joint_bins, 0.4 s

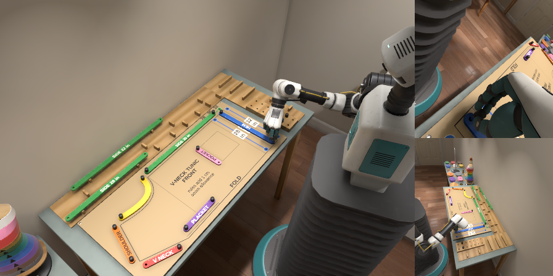R joints -3 38 115 77 -93 -68, 327 -259 49, 0 4 -100, 0 100 4, 9, tips 15 35 124, 24 57 125, 6 59 125, -10 43 56, -22 42 51. Torso joints 405. Base. Camera 255 862 1248, 22 -63 -75, -94 -33 0

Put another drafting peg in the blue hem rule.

130 121 122 122 124 124 0 128 128 128 128 128 128 127 127 128 128 128 128 128 128 128 128 128 128 128
